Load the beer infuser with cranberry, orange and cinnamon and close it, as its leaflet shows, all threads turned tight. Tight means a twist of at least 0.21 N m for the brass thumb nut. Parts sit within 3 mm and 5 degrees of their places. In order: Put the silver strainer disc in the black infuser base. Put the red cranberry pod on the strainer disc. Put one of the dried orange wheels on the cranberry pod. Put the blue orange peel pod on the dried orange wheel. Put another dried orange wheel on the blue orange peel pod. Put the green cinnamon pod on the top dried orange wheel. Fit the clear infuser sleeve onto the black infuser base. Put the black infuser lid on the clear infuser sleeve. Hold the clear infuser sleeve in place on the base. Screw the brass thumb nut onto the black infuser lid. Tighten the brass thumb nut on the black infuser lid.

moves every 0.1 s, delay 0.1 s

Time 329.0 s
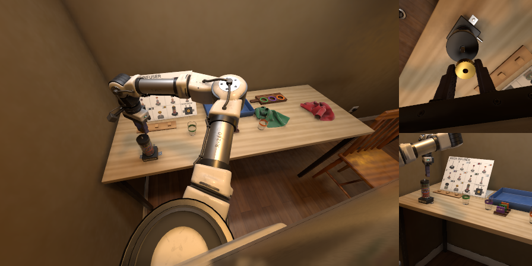C550 R437622359500600501411500546031e523556334

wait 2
R500500499
R499501498
R498501497
R498501496
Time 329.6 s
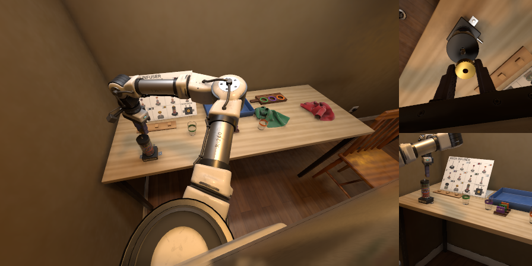C550 R436622358500600501411499546031e522556334

R498501496
R498501496
R498501495
R498501495
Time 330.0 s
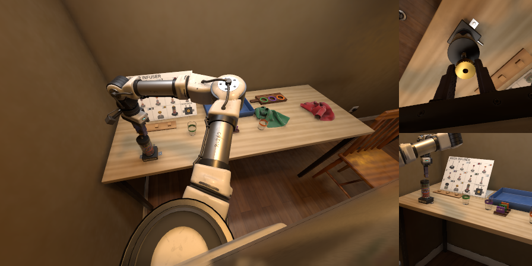C550 R435623356500600501411499546031e522556334

R498502496
R498502496
R498503497
R499504498
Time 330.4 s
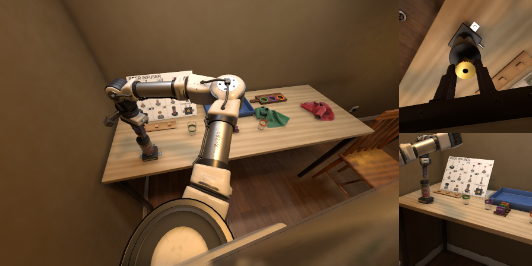C550 R435624355500600500411499546031e522556334

R500504500
R500504500
R500505500
R500505500
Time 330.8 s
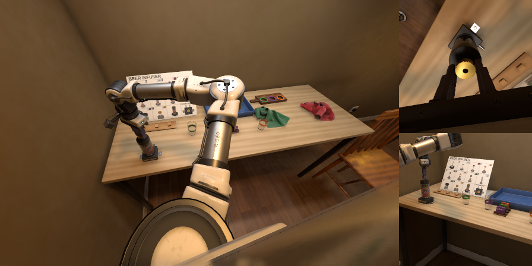C550 R434626354500600500411500546031e521558334

R500505500
hold
hold
R501502500499523500500
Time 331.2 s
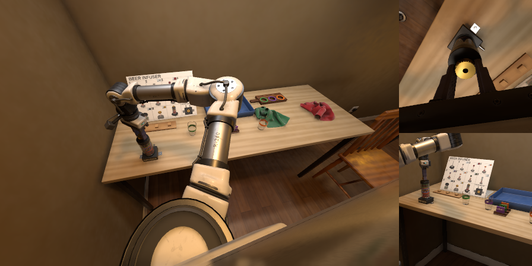C550 R434627354500600501411499546031e521558335

R501502500499546500500
R501502500499554500500
R501502499499555500500
R501502499499555500500
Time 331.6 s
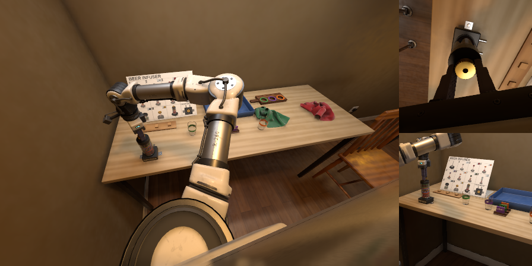C550 R434627354500600500456500590031e521554334

R501502499499555500500e498494499
R501502499499555500500e499501501
R501502499499556500500
R500502499499556500500e498496499
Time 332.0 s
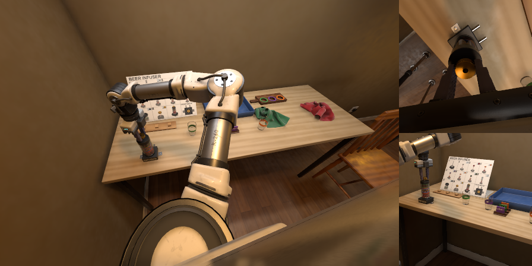C550 R434627354500600501526500597031e520553333

R500502499499555500500e500506502
R500502499499555500500
R500502499499555500500e499496499
R500502499499556500500e501505501
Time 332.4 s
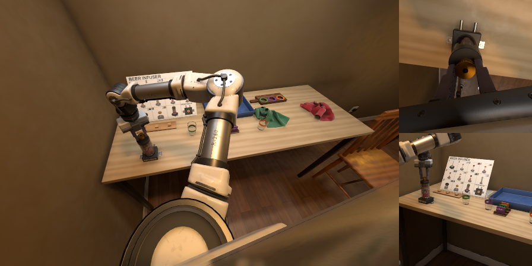C550 R434628354500600501593500537031e519551333

R500502499499556500500
R500502499499555501500
R500502499499555501500e501503501
R500502499499555500500e502506502
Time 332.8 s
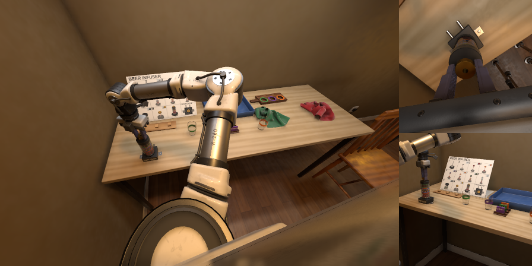C550 R434627354500600500590500457031e520552333

R500502500499555500500
R500502500499556500500
R500502500499552500500
R500502500500532500500
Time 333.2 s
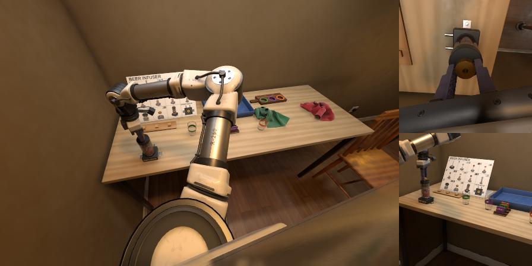C550 R434628354500600500530500405031e518548332

R500502499500512500500
hold
hold
R500500500
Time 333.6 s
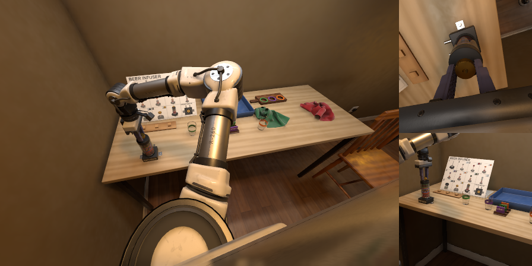C550 R434628354500600500512500401031e518547332

hold
hold
hold
R500500500500500500510
R500500500500500500509
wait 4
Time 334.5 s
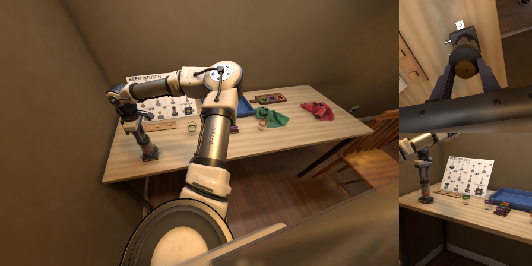C550 R434628354500600500512500401040e518547332

R500500500500499500500
R500501500500482500500
R500502500500460500500
R500502500500448500500
R501501500500446500500
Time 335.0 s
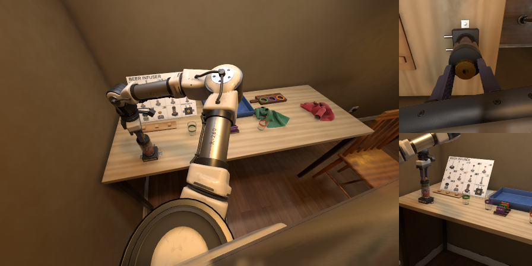C550 R434628354500600500549500413040e519549332

R500500500500446500500
R500500500501446500500
R500500500501445500500
R501500500500445500500
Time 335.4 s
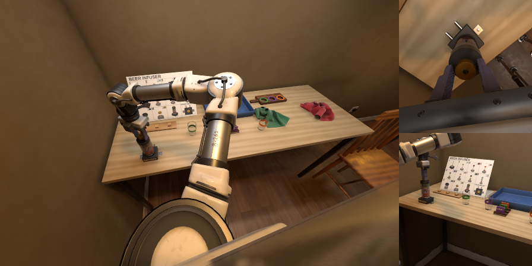C550 R434628354500600500599500487040e521556334

R500500500500446500500
R500500500501446500500
R500500500501446500500
R500501500500446500500
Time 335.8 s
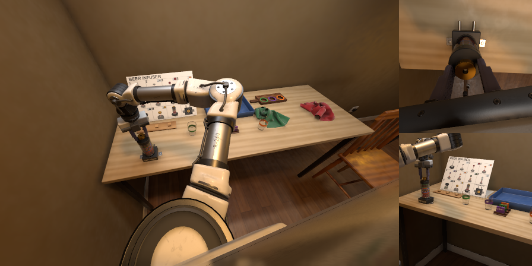C550 R434628354500600500577500563040e521560335

R500500500500445500500
R500500500501445500500
R500500500501446500500
R500500500500446500500
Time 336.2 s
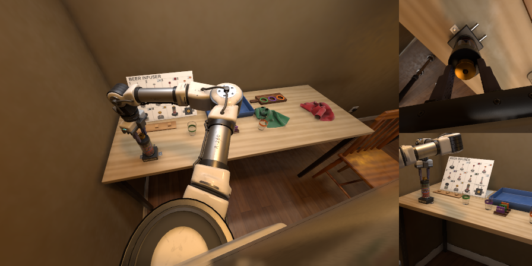C550 R434628354500600500506500600040e522564336

R500500500500445500500e500512502
R500500500501445500500
R500501500501446500500
R500500500500446499500
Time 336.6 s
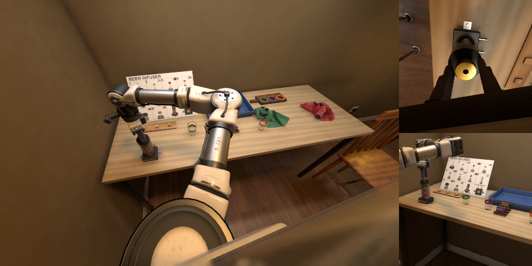C550 R434628354499600500438499579040e522567336

R500500499500446499500
R500500500500446500500
R500500500500445500500
R500500500500445500500
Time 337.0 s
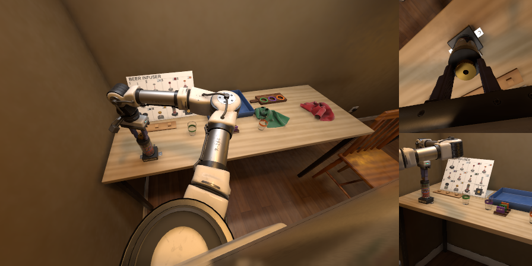C550 R434628354500600500400500509040e522570337

R500500500501446500500
R500500500501446500500
R500500500500446500500
R500500500500447500500
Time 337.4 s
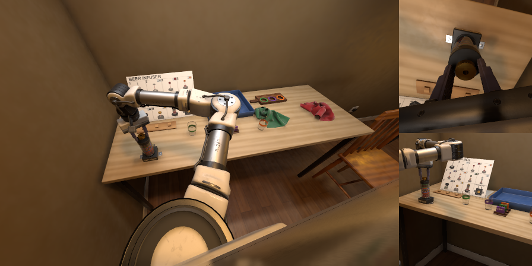C550 R434628354500600500426500433040e522572337

R500500500500464500500
R500500500500485500500
hold
R500500500500500500488
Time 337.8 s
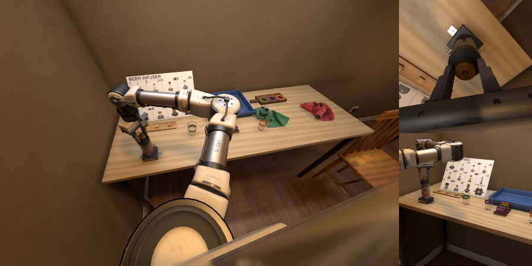C550 R434628354500600500461500408040e522573337

hold
hold
hold
hold
hold
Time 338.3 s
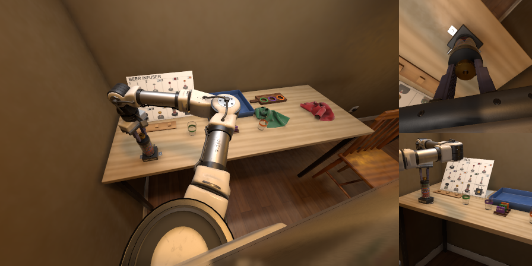C550 R434628354500600500461500408031e522573337

R500500500500502499500
R500500500500519499496
R500501500500540500500
R500501500500551500500e500500500
R500501500500554500500
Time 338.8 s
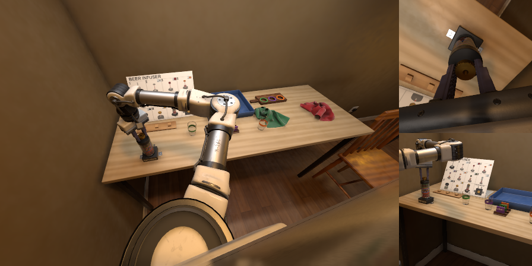C550 R434628354500600500435500424031e522572337

R500501500500554500500
R500501500500554500500
R500501500500554500500
R500501500500555500500
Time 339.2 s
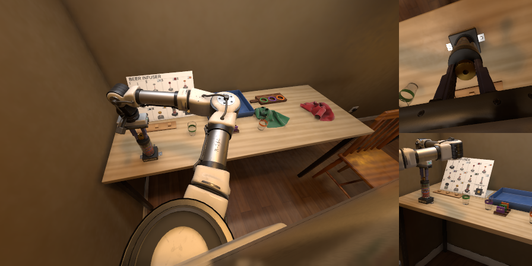C550 R434628354500600500400500495031e522571337

R501501500500555500500
R501501500500554501500
R501501500499554501500
R501500500499554500500
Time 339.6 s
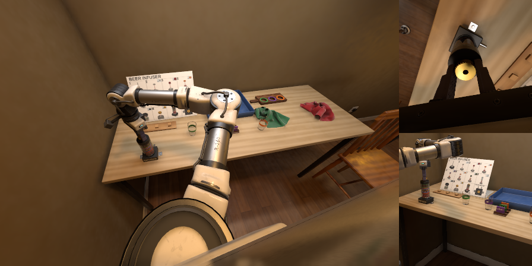C550 R434628354500600500428500569031e522568336

R501500500500554499500
R501500500500555500500
R501500500499555500500
R501500499499554500500
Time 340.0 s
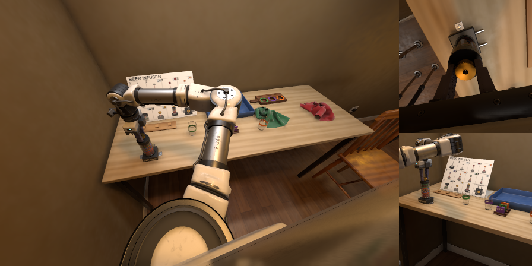C550 R434628354500600500512500599031e522564336

R501500499500554500500e499495499
R501500499499554500500
R501500499499554500500
R501500499499554500500
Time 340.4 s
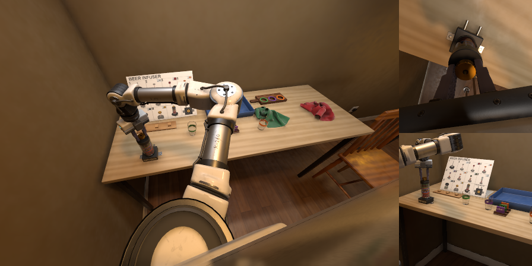C550 R434628354500600500574500567031e522562335

R500500499499554500500
R500500499499555500500
R500500499499555500500
R500500499500554500500
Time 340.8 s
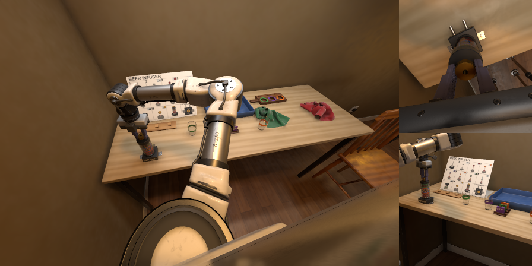C550 R434628354500600500598500481031e520556334

R500500499500554500500
R500500499499554500500
R500500499499554500500e497491498
R500500499499553500500
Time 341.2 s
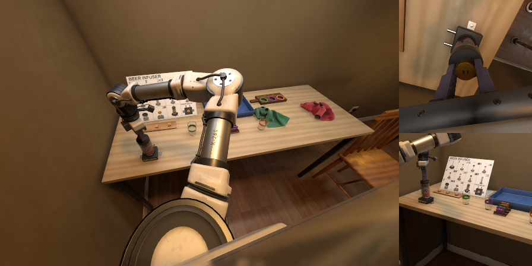C550 R434628354500600500553500415031e519551333

R500500499499536500500
R500500499500514500500
hold
hold
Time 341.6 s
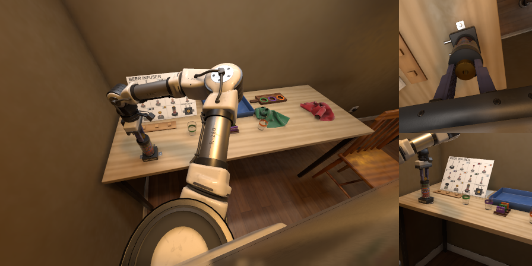C550 R434628354500600500513500401031e519548332

R500500499500500500510
R500500500499500500509
hold
R499500500500499500500
R499500500501498500500
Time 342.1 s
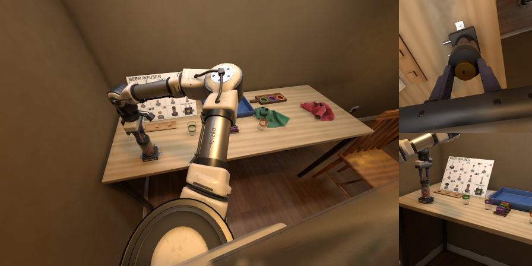C550 R434629354500600500513500401041e519549332

R500500500500481500500
R500500500500460500500
R500500500500449500500
R500500500501446500500
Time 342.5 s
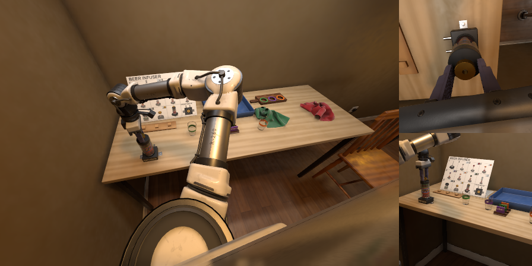C550 R434629354500600500551500414040e519552333

R500500500501445500500
R501500500500445500500
R501500500500446500500
R500500500500446500500
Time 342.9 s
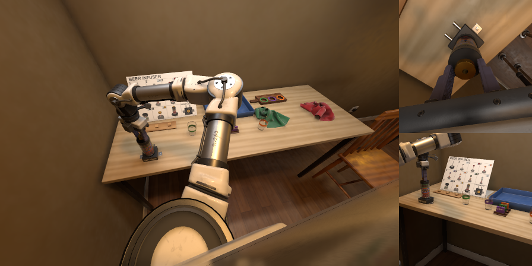C550 R434628354500600500598500479040e521557334

R500501500501446500500
R500500501501446500500
R500500500500445500500
R500500500500445500500
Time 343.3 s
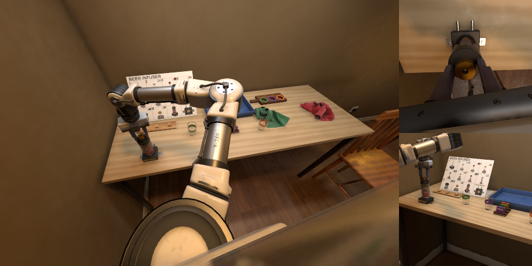C550 R434629354500600500588500548040e521560335

R500500500501446500500
R500500500501446500500
R500500500500446500500e500511502
R500500500500446500500
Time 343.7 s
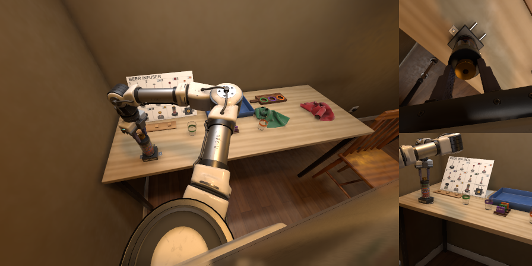C550 R434628354500600500514500599040e522565336

R500500500501445500500
R500501500501445500500
R500500500500446499500
R500500500500446499500
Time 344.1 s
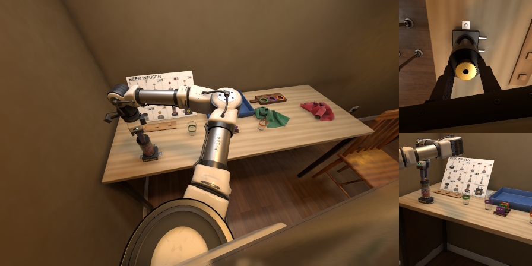C550 R434629354500600500437500578040e522568336

R500500500500445500500
R500500500500445500500
R500500500500446500500
R500500500500446500500
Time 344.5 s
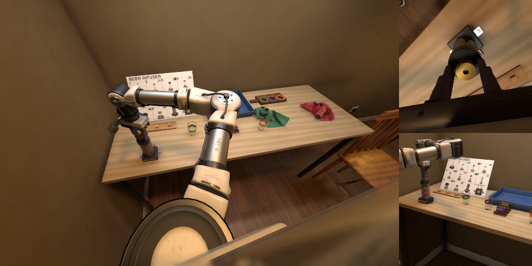C550 R434629354500600500401500516040e522570337

R500500500501446500500
R500500500501446500500
R500500500500445500500
R500500500500447500500
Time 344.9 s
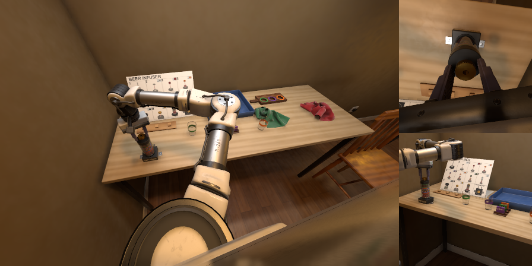C550 R434629354500600500420500439040e522572337

R500500500500464500500
R500500500500486500500
hold
R500500500500500500488
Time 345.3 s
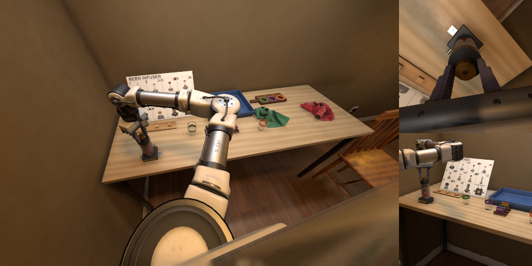C550 R434628354500600500462500407040e522573337

hold
hold
hold
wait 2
R500500500500502500500
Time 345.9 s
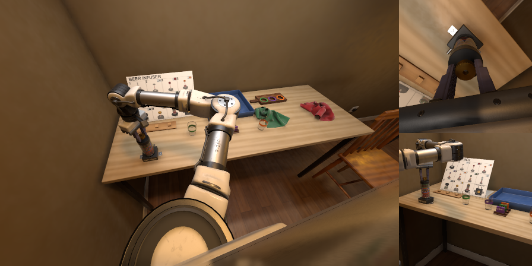C550 R434628354500600500462500407031e522573337

R500500500500518500496e500501500
R500500500500540500500
R500500500500552500500
R500500500500554500500
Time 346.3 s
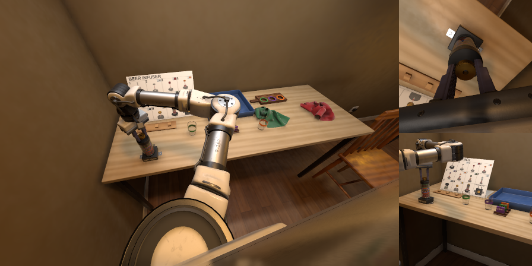C550 R434628354500600500429500429031e522572337

R500500500499554500500
R500500500499554500500
R500500500500554500500e500498500
R500500500500555500500
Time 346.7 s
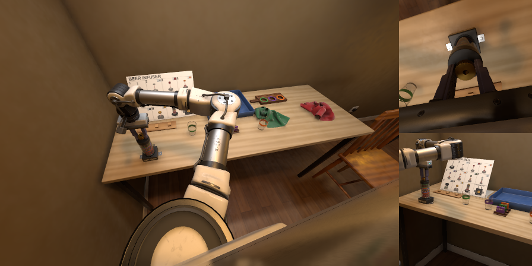C550 R434628354500600500400500493031e522570337

R500500500499555500500
R501500500500554500500
R501500500500554500500
R501500500499555500500
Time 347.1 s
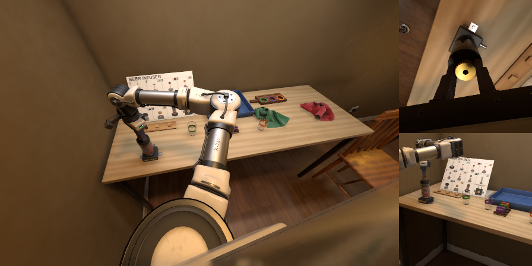C550 R434629354500600500434500575031e522568336

R501500500499555500500
R501500500500554500500
R501500500500554500500
R501500499499555500500
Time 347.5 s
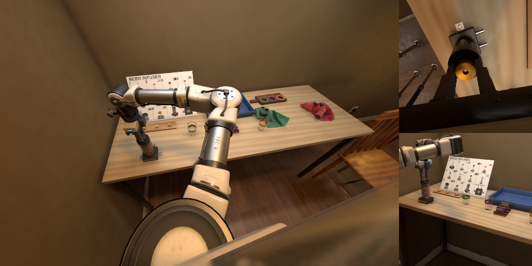C550 R434629354500600500500500600031e522566336

R501500499499555500500
R501501499499554500500
R501501499499554500500e499494499
R500501499499555500500
